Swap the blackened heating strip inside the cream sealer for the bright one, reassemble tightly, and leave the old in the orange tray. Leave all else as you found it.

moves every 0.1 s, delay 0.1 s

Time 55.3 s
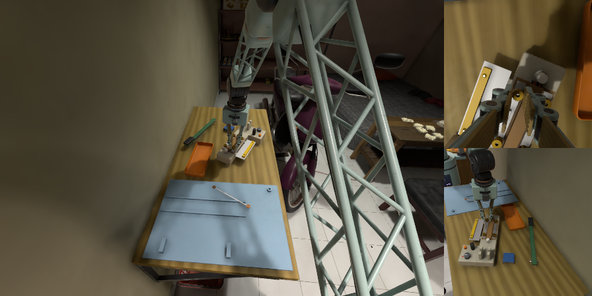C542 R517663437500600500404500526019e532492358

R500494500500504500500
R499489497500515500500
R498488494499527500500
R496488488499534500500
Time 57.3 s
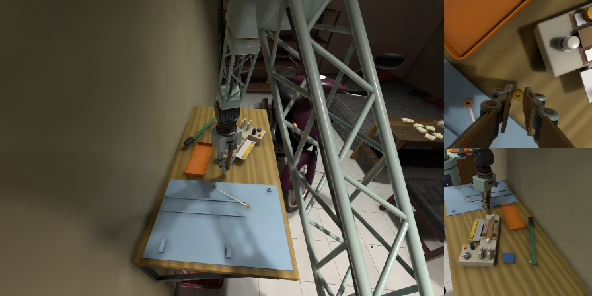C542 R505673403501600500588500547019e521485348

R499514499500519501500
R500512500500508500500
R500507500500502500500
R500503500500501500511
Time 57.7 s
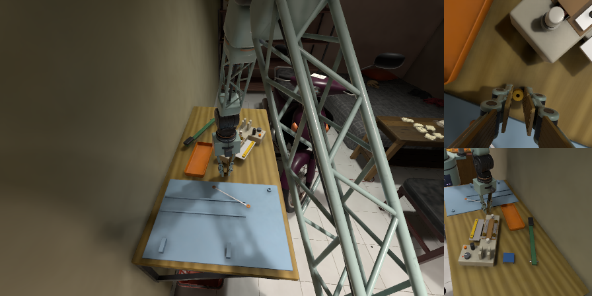C542 R505680402500600500598500518019e520489352

R500501500
hold
hold
hold
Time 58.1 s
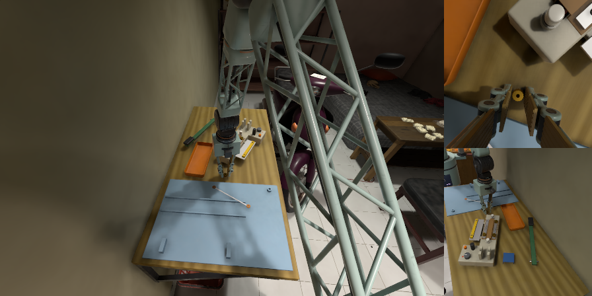C542 R505681402500600500599500517030e520490353

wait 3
R500494500
R500488500500503500497
R500481501500514500500
R500477504500527500500
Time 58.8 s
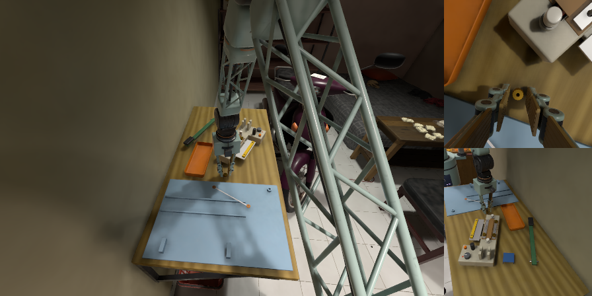C542 R505678402500600500599500515030e520488351

R500473509500534500500
R500471515500537500500
R500474521499539500500
R500477525499540500500
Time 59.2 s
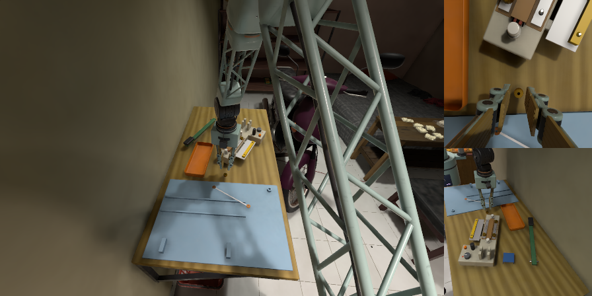C542 R505667406500600500595500469027e523482346

R500481529500542500500
R501483530501542500500
R501487532501542500500
R501489532500542500500
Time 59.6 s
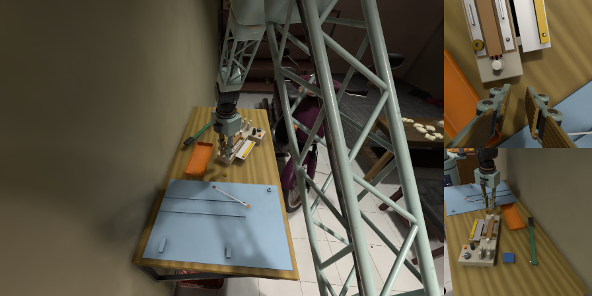C542 R505658417500600500560500420027e525481346

R500492533500542500500
R500495534501543500500
R500498533502542500500
R501500532502541500500
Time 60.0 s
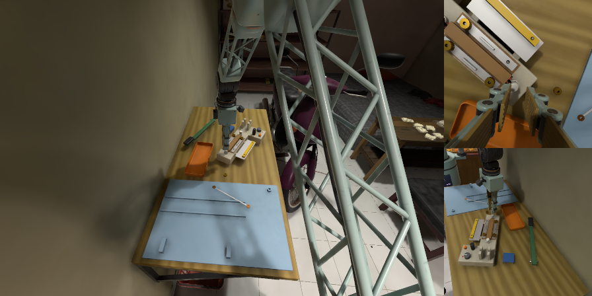C542 R505654431500600499501499400027e526486351

R501504527501540500500
R500507521501538500500
R500508512502535500500
R500507505502531500500
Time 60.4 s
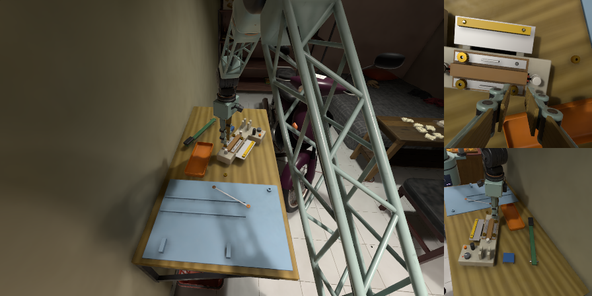C542 R505655443500600498444499417027e526493357

R500504501501520500500
hold
R500500500501501500500
hold
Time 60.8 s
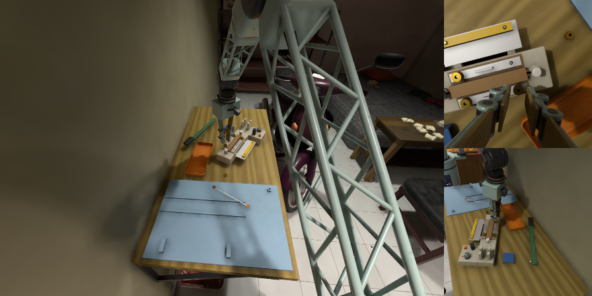C542 R505657444500600499421499438027e526494359

hold
R500506500
R500511500
R500516500
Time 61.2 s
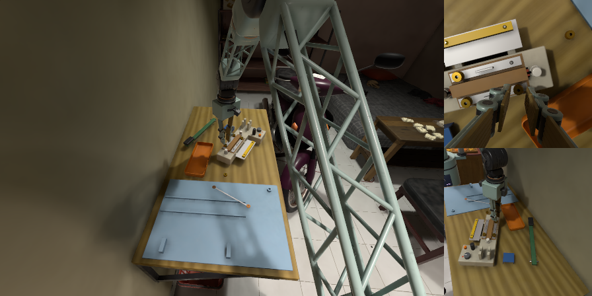C542 R505658444500600500421500438027e526494359

R500515500
R500510500
R500505500500500500473
R500502499
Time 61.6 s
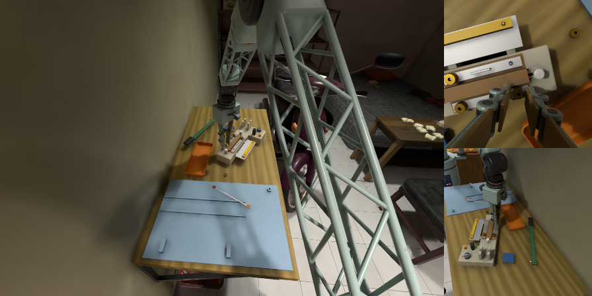C542 R505664444500600500422500438027e525497361

hold
hold
hold
hold
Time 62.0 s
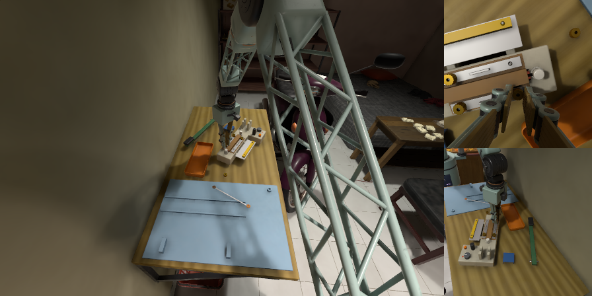C542 R505664444500600500422500438020e525498361

R500500500500497500500
R500500500500483500500
R500500500500467500500
R500500500500459500500
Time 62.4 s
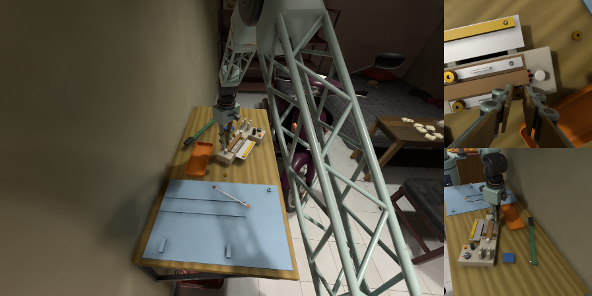C542 R505664444500600500428500430019e525498361

R500500500500458500500
R500500500500459500500
R500500500500459500500
R500500500500459500500
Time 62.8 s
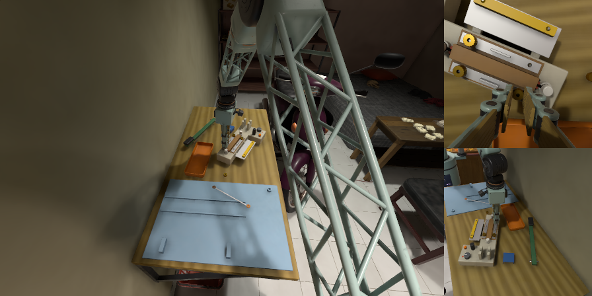C542 R505664444500600500481500402019e525498362

R500500500500459500500
R500500500501458500500
R500500500501458500500
R500500500500459500500
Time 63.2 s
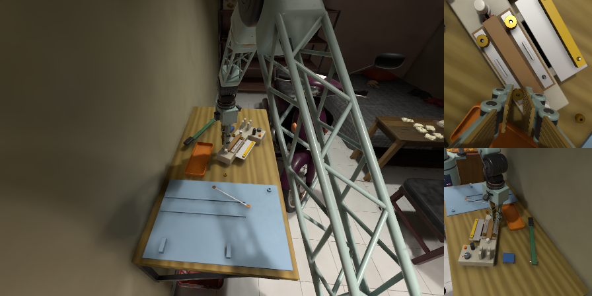C542 R505664444500600500542500409019e525498361

R500500500500459500500
R500500500500459500500
R500500499500459500500
R500500499500459500500
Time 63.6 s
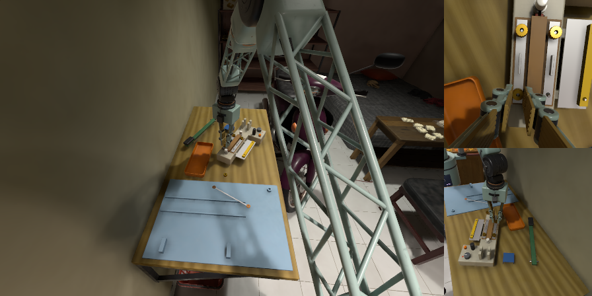C542 R505664444500600500587500450019e525498362

R500500499500458500500
R500500499500458500500
R500500499500459500500
R500500499500459500500
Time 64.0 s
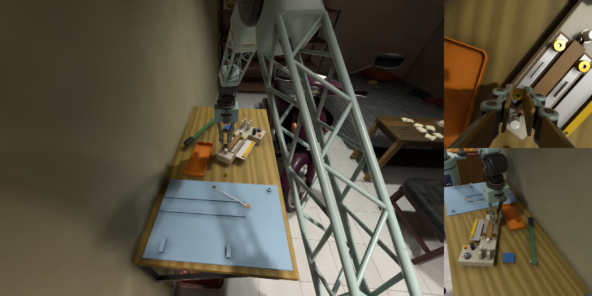C542 R505664444500600500599500510019e525498361

R500500499500459500500
R501500499500459500500
R501500499500458500500
R501500499500458500500
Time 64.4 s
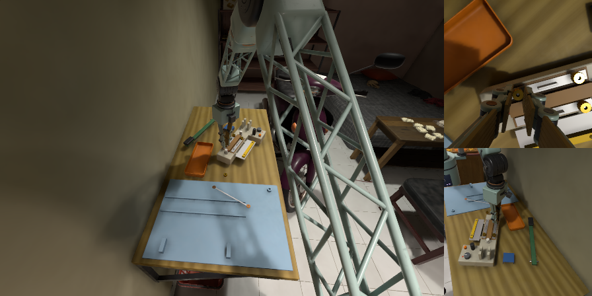C542 R505664444500600500575500566019e525498361

R501500499500459500500
R501500500500459500500
R501500500500459500500
R501500500500459500500
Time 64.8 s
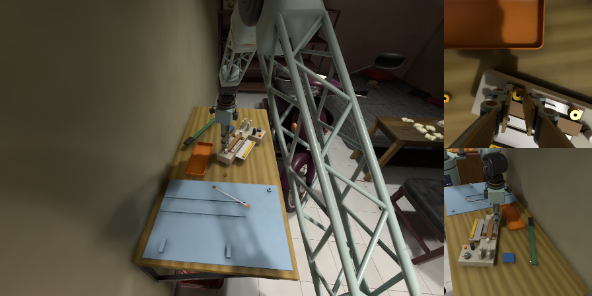C542 R505664444500600500523500597019e525498362

R501500500500459500500
R501500500501458500500
R501500500501458500500
R501500500500459500500
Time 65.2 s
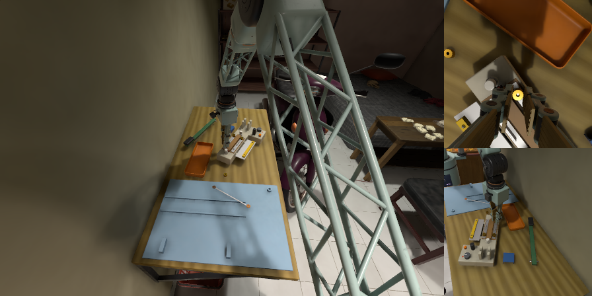C542 R505664444500600500462500592019e525498361

R501500500500459499500
R501500500501459499500
R501500500501459500500
R501500500500464500510
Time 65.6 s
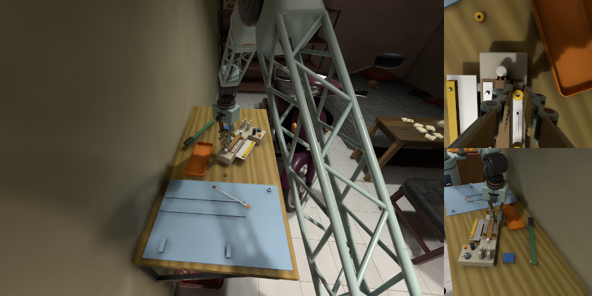C542 R505664444500600500415500553019e525497361

R501500501500479500507
hold
hold
hold
